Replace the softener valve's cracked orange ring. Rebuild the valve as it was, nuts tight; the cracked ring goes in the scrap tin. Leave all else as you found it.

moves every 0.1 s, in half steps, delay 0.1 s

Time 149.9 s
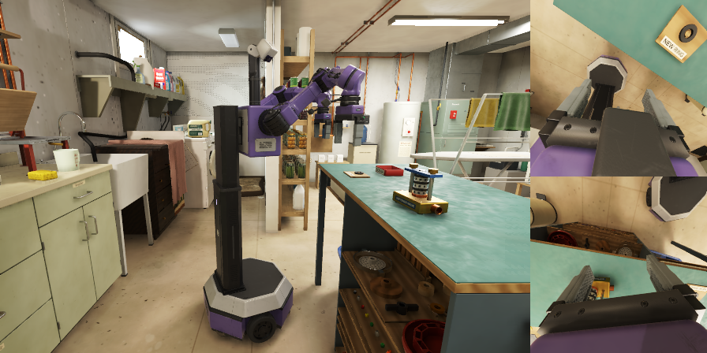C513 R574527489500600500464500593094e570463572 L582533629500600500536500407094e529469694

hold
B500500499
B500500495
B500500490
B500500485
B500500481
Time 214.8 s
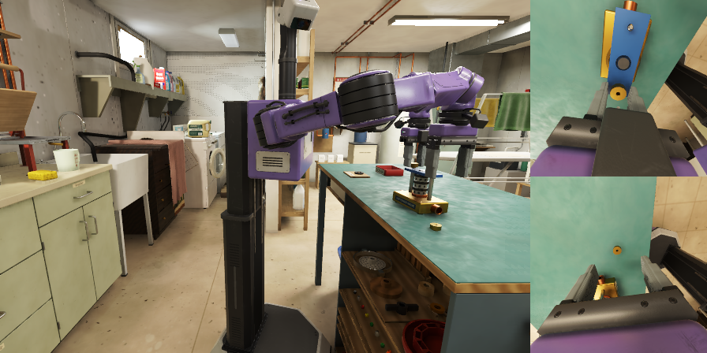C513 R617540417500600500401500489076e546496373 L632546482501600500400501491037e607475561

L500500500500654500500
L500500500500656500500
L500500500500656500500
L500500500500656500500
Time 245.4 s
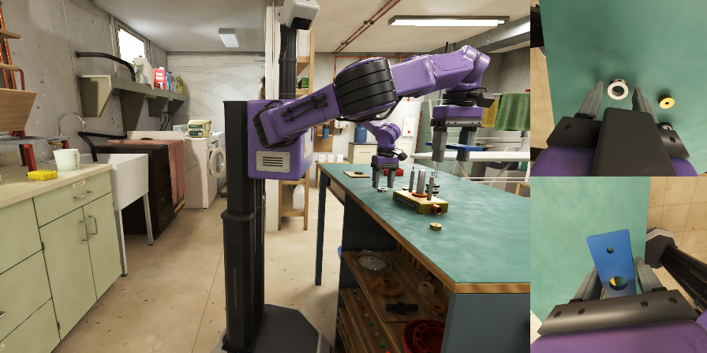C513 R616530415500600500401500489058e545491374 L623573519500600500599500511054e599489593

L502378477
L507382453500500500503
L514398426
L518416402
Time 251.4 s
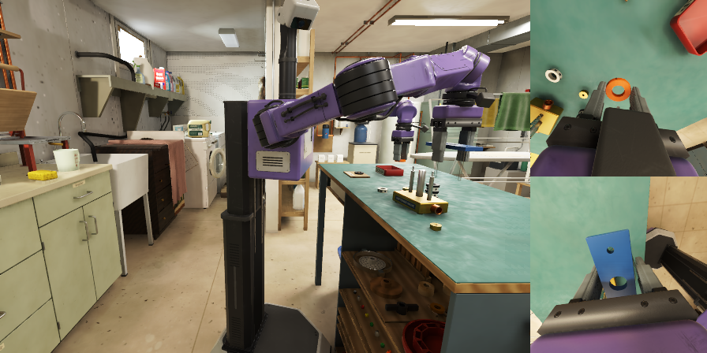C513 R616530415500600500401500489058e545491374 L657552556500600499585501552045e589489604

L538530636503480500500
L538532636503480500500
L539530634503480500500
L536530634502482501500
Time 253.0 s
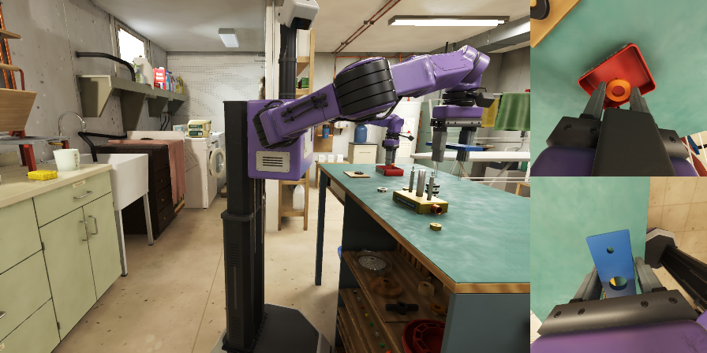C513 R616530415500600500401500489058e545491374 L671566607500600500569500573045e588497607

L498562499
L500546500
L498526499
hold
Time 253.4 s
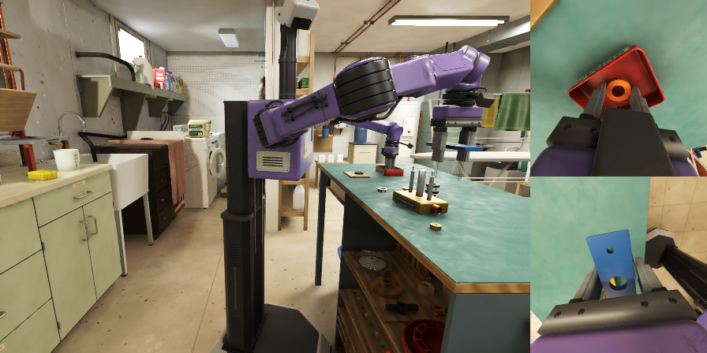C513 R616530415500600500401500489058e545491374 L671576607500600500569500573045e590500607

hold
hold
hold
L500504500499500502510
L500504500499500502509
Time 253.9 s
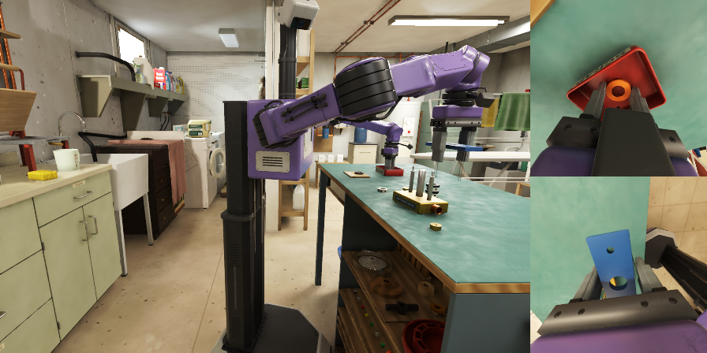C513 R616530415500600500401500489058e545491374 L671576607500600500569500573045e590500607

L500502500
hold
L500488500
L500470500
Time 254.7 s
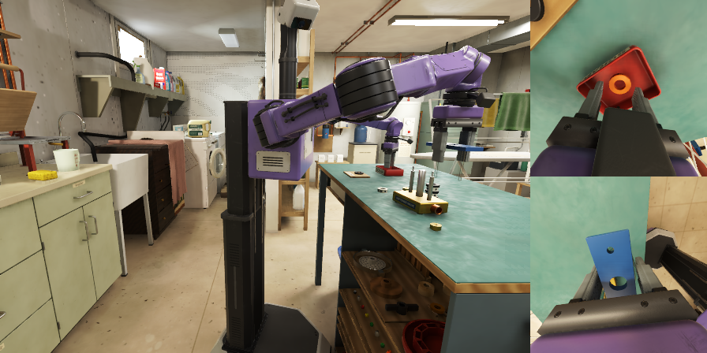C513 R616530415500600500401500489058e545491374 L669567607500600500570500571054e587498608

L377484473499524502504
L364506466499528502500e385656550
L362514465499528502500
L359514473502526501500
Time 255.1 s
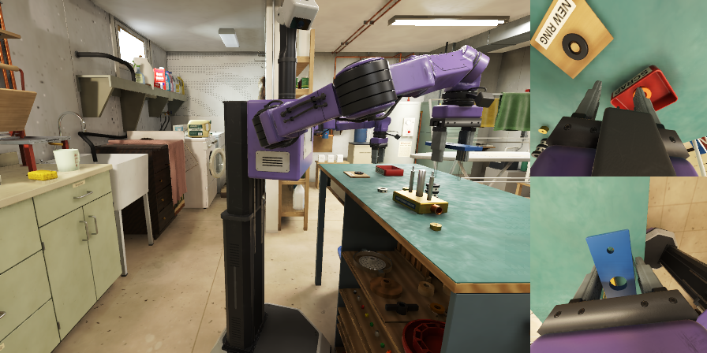C513 R616530415500600500401500489058e545491374 L650564602500600499579500561059e570514619

L371510481502522501503
L394508486502518501500
L430506491
L464504496500506503500
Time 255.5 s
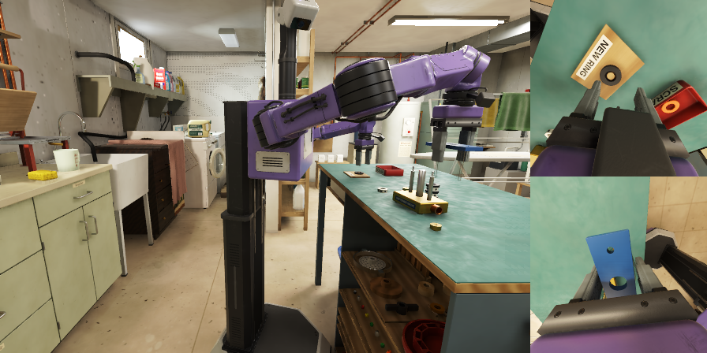C513 R616530415500600500401500489058e545491374 L630565599501600500586499551062e552530620

hold
L496502499
hold
hold
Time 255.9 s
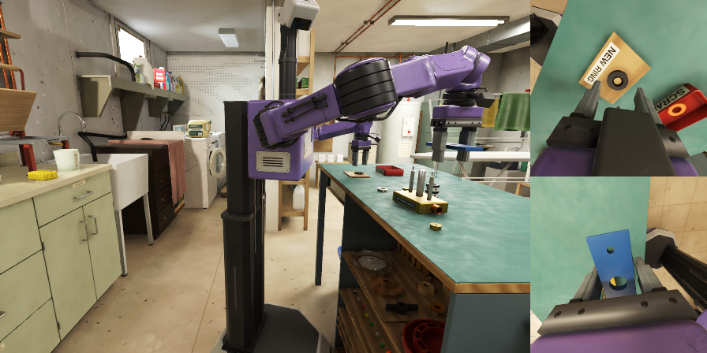C513 R616530415500600500401500489058e545491374 L627566598500600500587500549062e548532620

hold
hold
L498510499
L498522499
L498540499
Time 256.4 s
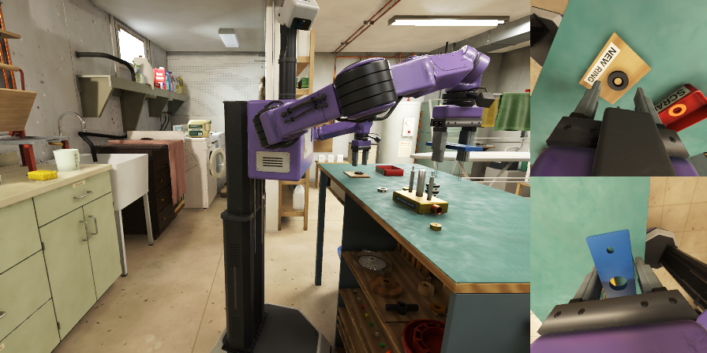C513 R616530415500600500401500489058e545491374 L627566598500600500587500549062e548532620

L498550499
L500546500
L500536500
L500520500
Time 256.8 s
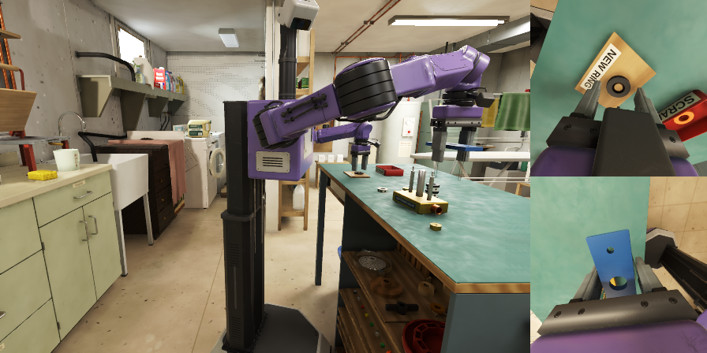C513 R616530415500600500401500489058e545491374 L627572598500600500587500549062e547534620

hold
hold
hold
L500500500500500500477
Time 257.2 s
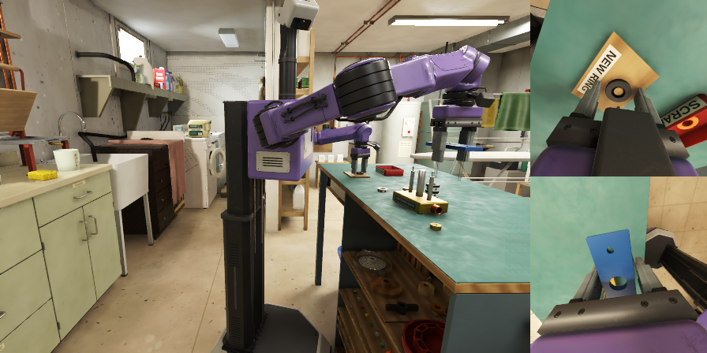C513 R616530415500600500401500489058e545491374 L627576598500600500587500549062e547535619

hold
hold
hold
L500496500
L500480500500500500493
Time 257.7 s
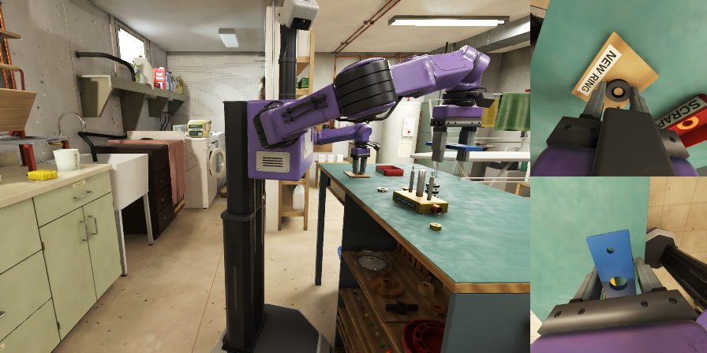C513 R616530415500600500401500489058e545491374 L627576598500600500587500549045e547535619

L500458497500500500504
L501424486500502500500
L500402466500504500500
L503408428500506500500
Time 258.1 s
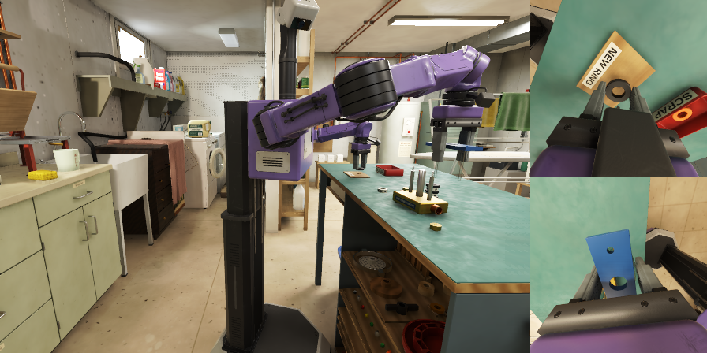C513 R616530415500600500401500489058e545491374 L627568597500600500587500549045e548533620

L504430395500510500500
L506452369500512500500
L507464360500514500500
L507468357497514500500
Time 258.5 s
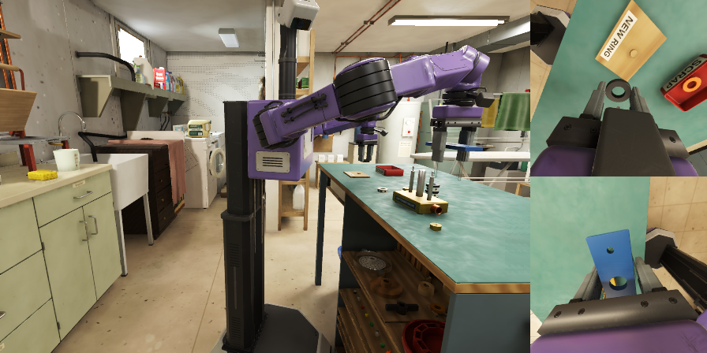C513 R616530415500600500401500489058e545491374 L628556580500600501590500544045e557526621

L505470356497512500500
L504468357497512500500
L504470357498512499500
L505470356498512499500e584358437
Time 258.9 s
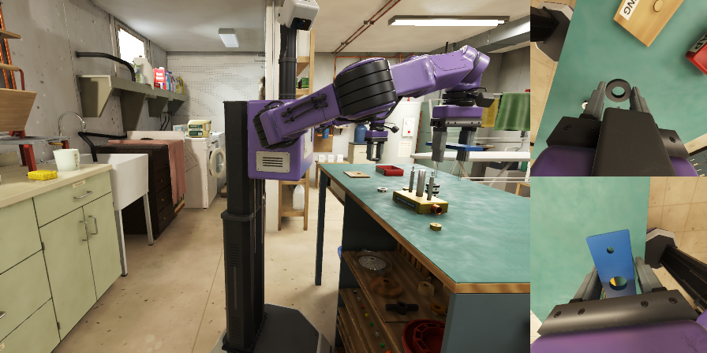C513 R616530415500600500401500489058e545491374 L629551556500600501593500537045e571510618

L506470354497512500500e582366421
L507470353496512499500e579386407
R500500500 L507472353496512499500e577412400
L507472353496512499500
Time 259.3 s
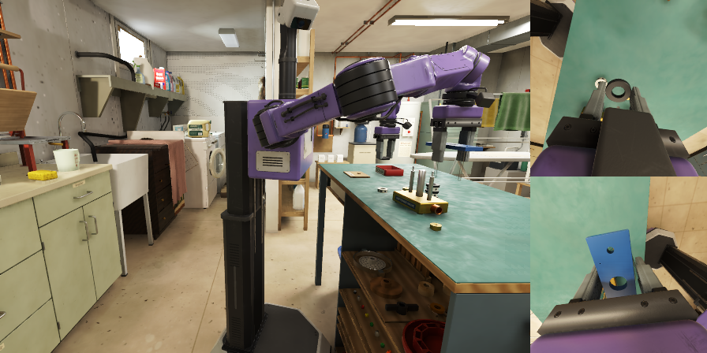C513 R616530415500600500401500489058e545491374 L630546533500600501595500530045e585488606

L505472353497514500500
L506472351497514500500
L506476351497514500500
L507480350496514499500
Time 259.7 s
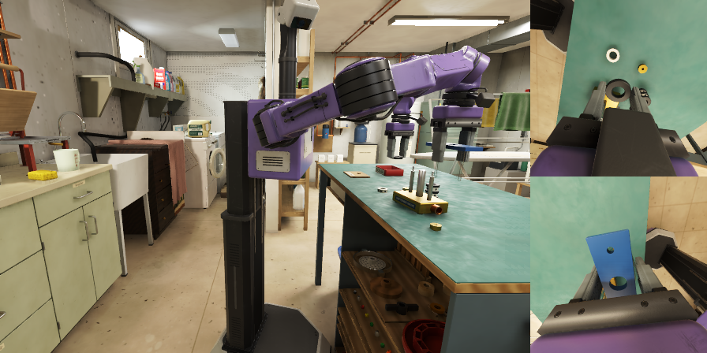C513 R616530415500600500401500489058e545491374 L631542509500600501597500523045e597477587

L506486351497512498500
L507492353497512498500
L507496357498512499500
L506498381497512500500
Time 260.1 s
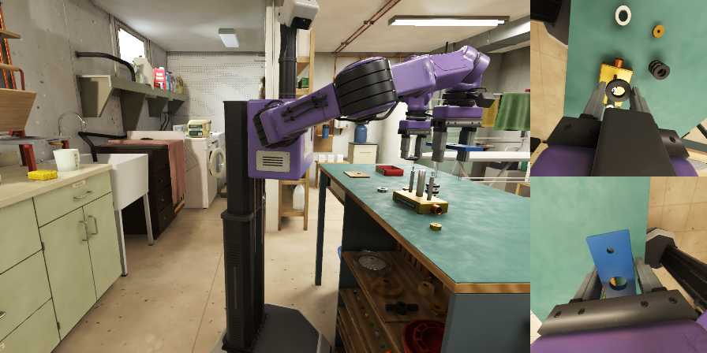C513 R616530415500600500401500489058e545491374 L632539485500600501599500516045e605473566

L505500410
L503500448
L502500477498502499500
hold
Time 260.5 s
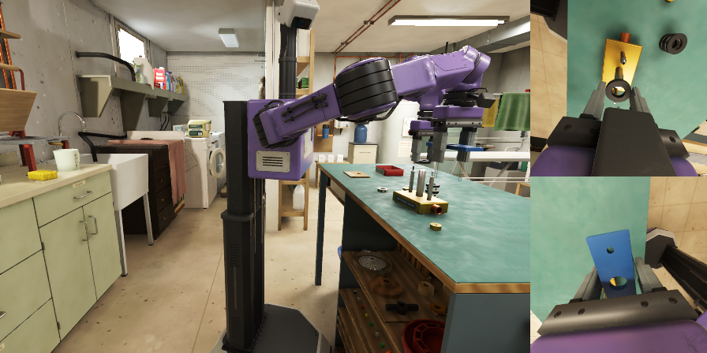C513 R616530415500600500401500489058e545491374 L633539470499600500599501511045e607474550

hold
hold
hold
L503514500
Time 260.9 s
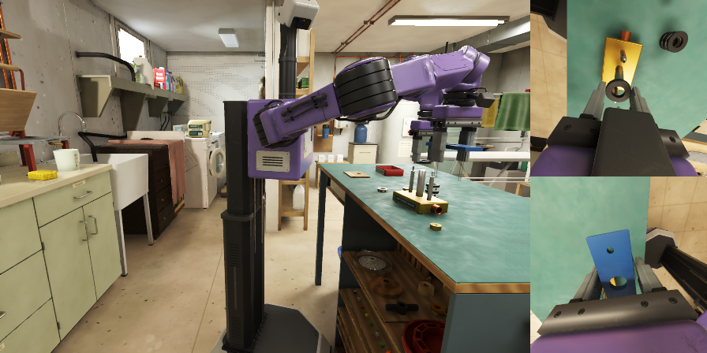C513 R616530415500600500401500489058e545491374 L633539470500600500599500511045e607474549

L502528501
L502538501
L500540500
L500544500498500499500
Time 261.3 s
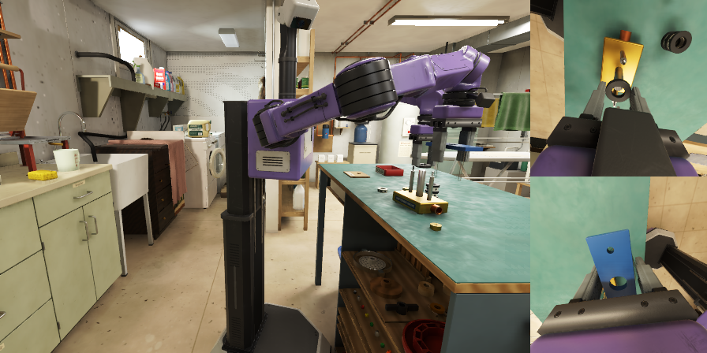C513 R616530415500600500401500489058e545491374 L633544470500600500599500511045e608475549

L499552502
L499564502
L500576500
L500582500
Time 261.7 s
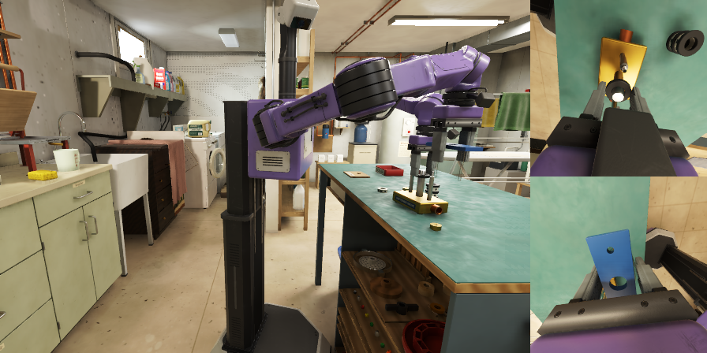C513 R616530415500600500401500489058e545491374 L633553470500600500599500511045e610479549

L500580500
L500564500
L500546500
hold
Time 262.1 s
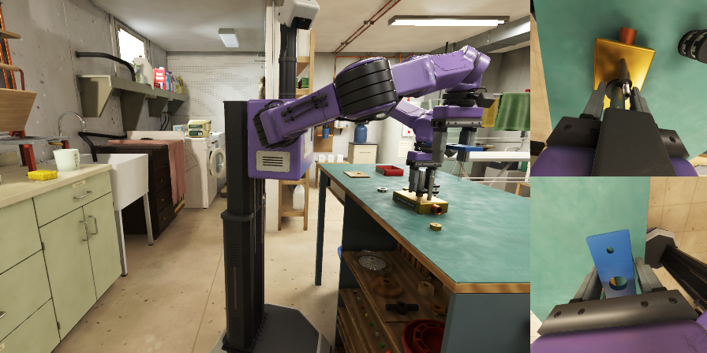C513 R616530415500600500401500489058e545491374 L633565470500600500599500511045e612485548

hold
hold
hold
L499500502500500500517
hold
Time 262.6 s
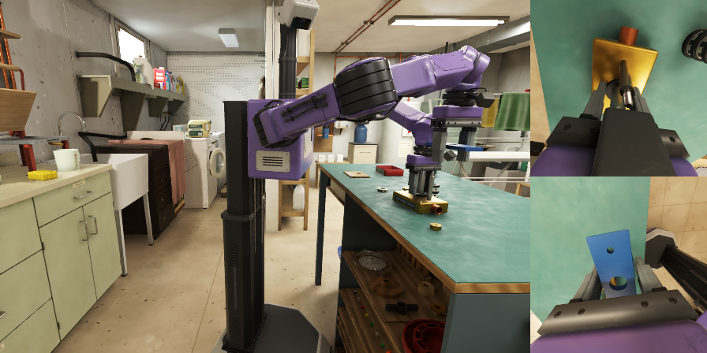C513 R616530415500600500401500489058e545491374 L633567470500600500599500511045e613487548

hold
L500500500
L500490500
L500474500
L500444500
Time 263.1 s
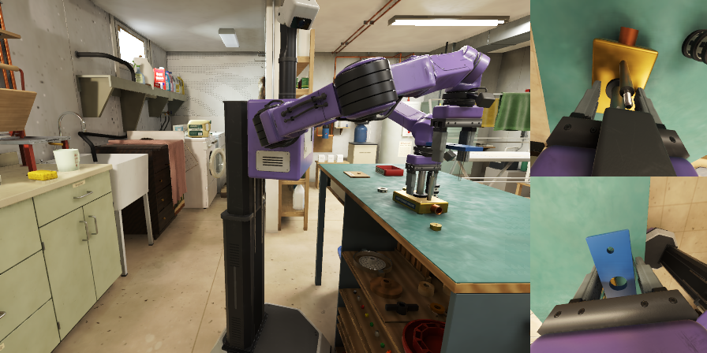C513 R616530415500600500401500489058e545491374 L633567470500600500599500511062e613487548

L498410499
L498384503
L496372509
L492390536502500501497
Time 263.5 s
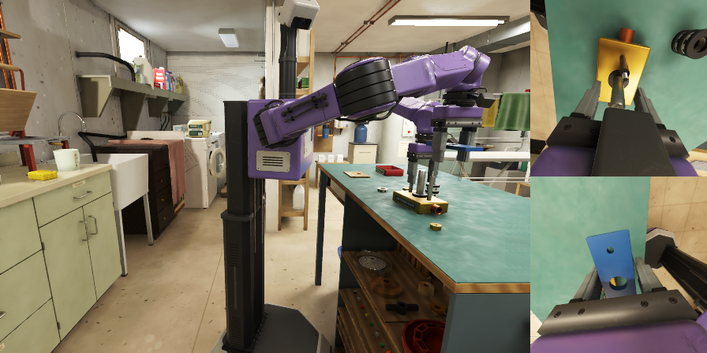C513 R616530415500600500401500489058e545491374 L633555470500600499599500511062e611481549

L485428573502500501497
L479470611502500501496
L475496630
L474514636
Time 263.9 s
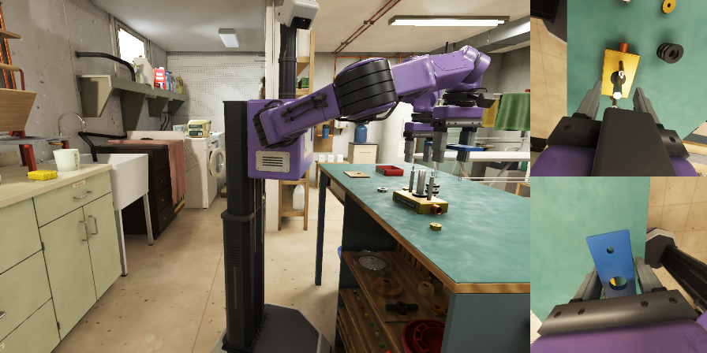C513 R616530415500600500401500489058e545491374 L631541479500600500599500511058e607474559

L473528633
L473548626500500500497
L475564617
L478584602
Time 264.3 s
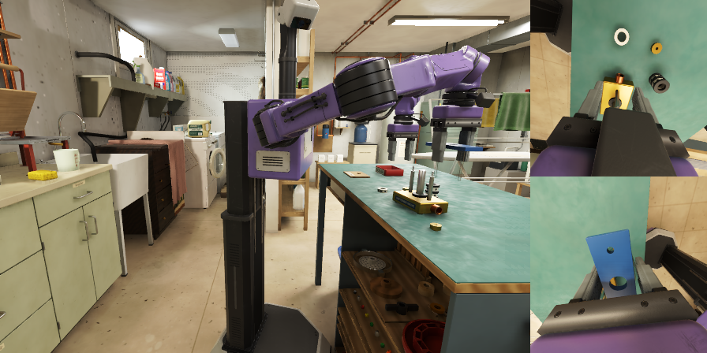C513 R616530415500600500401500489058e545491374 L627544501500600499599500511055e601476581

L483602586502500501500
L487602559
L493586534
L495558514
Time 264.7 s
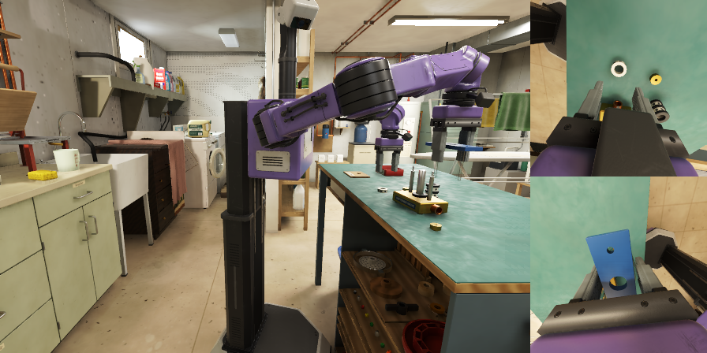C513 R616530415500600500401500489058e545491374 L624557515500600499599500511055e597484594

hold
L499512502
hold
hold
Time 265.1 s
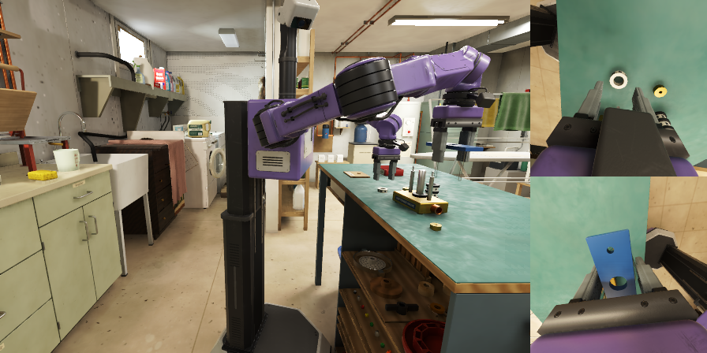C513 R616530415500600500401500489058e545491374 L623566518500600500599500511055e597487595

hold
L500512500
L500526500
L500546500
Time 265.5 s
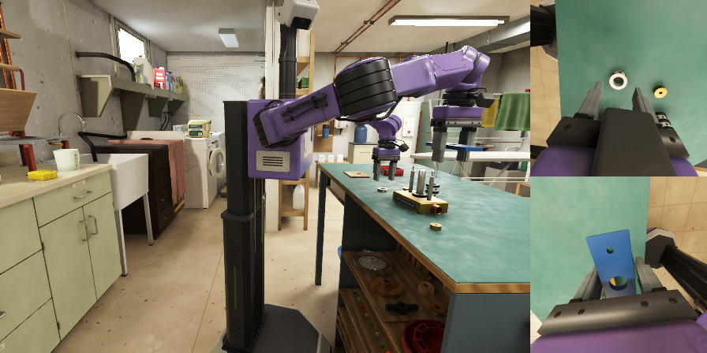C513 R616530415500600500401500489058e545491374 L624567518500600500599500511055e597487595

L500558500
L500554500
L500542500
hold
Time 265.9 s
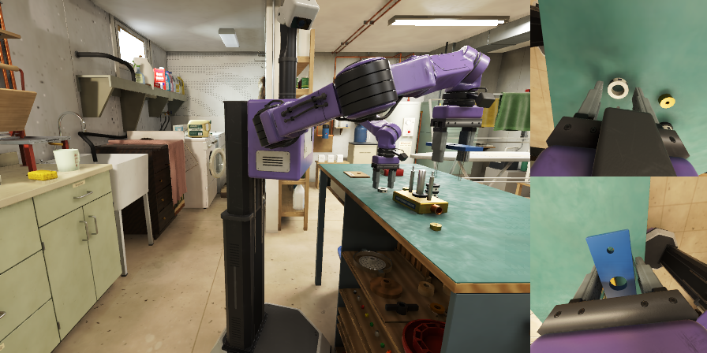C513 R616530415500600500401500489058e545491374 L624576518500600500599500511055e600490593

L500510500
hold
hold
hold
L500500500500500500478
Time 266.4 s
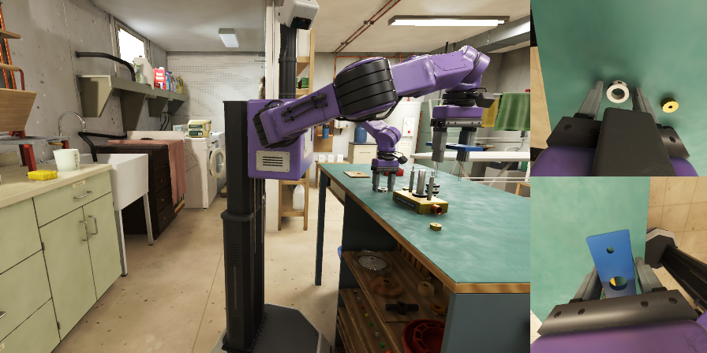C513 R616530415500600500401500489058e545491374 L624578518500600500599500511055e600491592

hold
hold
hold
L500496500
L500482500500500500495
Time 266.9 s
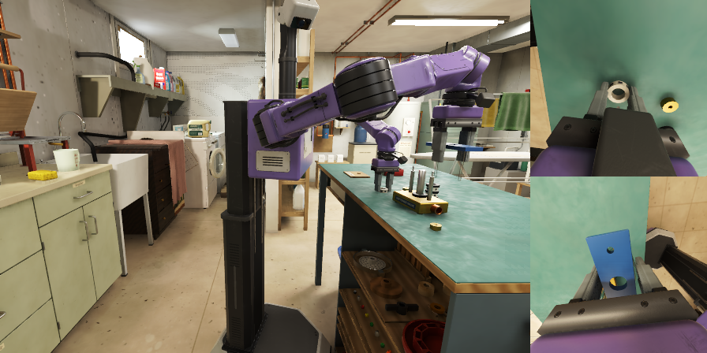C513 R616530415500600500401500489058e545491374 L624578518500600500599500511037e600491592

L500462500
L497428500
L498400499
L499380487
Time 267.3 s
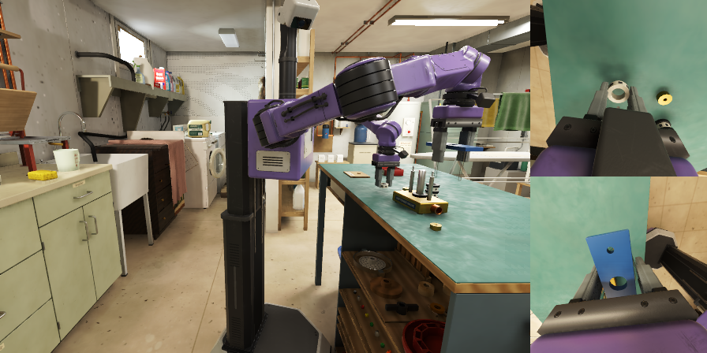C513 R616530415500600500401500489058e545491374 L624571518500600499599500511037e599489594

L504376471
L509386443
L516402416
L520422394
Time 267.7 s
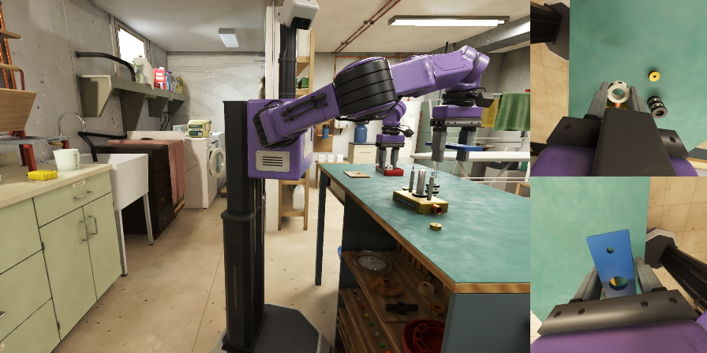C513 R616530415500600500401500489058e545491374 L625551513500600500599500511037e597481592

L524438381
L523456376
L523470372
L525484370
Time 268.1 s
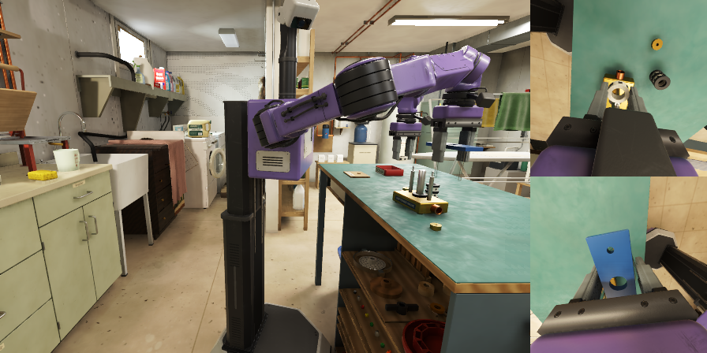C513 R616530415500600500401500489058e545491374 L629541494500600501599500511037e602474575

L524494374
L521500395
L514502422
L509502457
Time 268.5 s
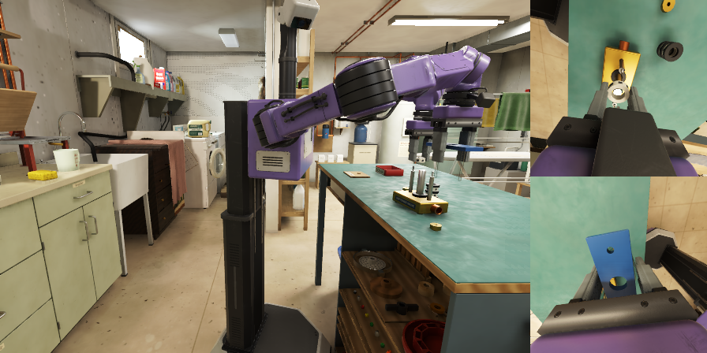C513 R616530415500600500401500489058e545491374 L632539474499600501599501511037e607473555

L506500482
hold
L502500501
hold
